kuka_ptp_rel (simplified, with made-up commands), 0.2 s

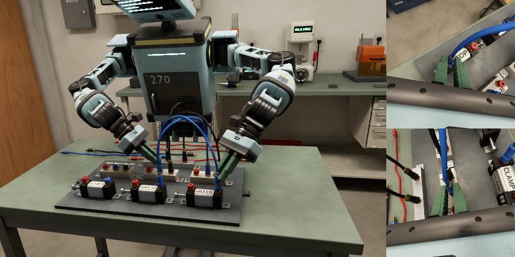R joints 87 12 -79 63 -75 54 -52, 568 75 87, 0 72 -70, 100 0 0, 12. L joints 100 46 -100 65 -57 37 -45, 678 298 105, 50 -51 -70, -71 -70 0, 12. Torso joints 477. Base. Camera 1329 389 478, -91 -22 -34, -21 98 -6

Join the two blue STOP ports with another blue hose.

R: PTP_REL {A1 -0.55, A2 -0.45, A3 0.10, A4 -1.34, A5 0.21, A6 0.00, A7 -1.25}
R: GRIP(0.0)
L: PTP_REL {A1 -1.02, A2 -0.39, A3 0.49, A4 -0.92, A5 0.39, A6 -0.16, A7 -1.03}
L: GRIP(0.0)
